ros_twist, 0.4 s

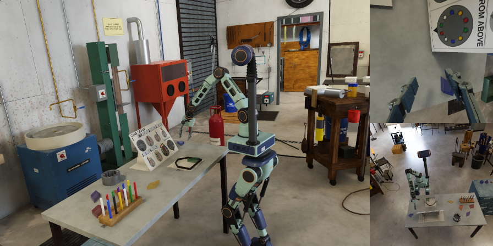R 588 63 107, 34 3 -94, 85 41 32, 64. Base. Camera -915 1631 850, 66 -70 -28, -74 -67 -8

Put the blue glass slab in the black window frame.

twist: {linear: {x: 0.183, y: -0.110, z: -0.054}, angular: {x: -0.70, y: 0.06, z: 1.21}}
gripper: {position: 0.064}
cmd_vel: {linear: {x: 0.000, y: 0.000}, angular: {z: 0.000}}
